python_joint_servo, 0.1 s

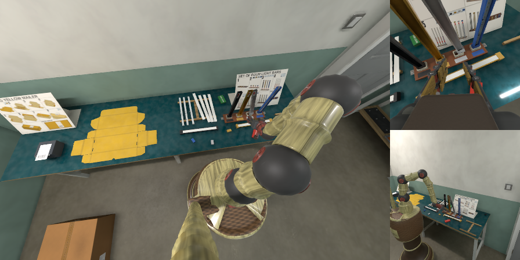R joints 48 8 57 105 -37 -39 12, 466 -331 867, 70 -21 -69, -33 -94 -5, 44. Torso joints 254. Base. Head -9 64. Camera 36 178 1724, 43 -6 -90, -15 -99 0
arm.servo_j([0.846, 0.148, 1.001, 1.829, -0.654, -0.681, 0.205])
arm.gripper.move(0.044)
torso.move(0.254)
base.move(0.000, 0.000, 0.000)
head.move(-0.151, 1.121)

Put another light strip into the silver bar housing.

arm.servo_j([0.955, 0.232, 1.098, 1.703, -0.725, -0.946, 0.031])
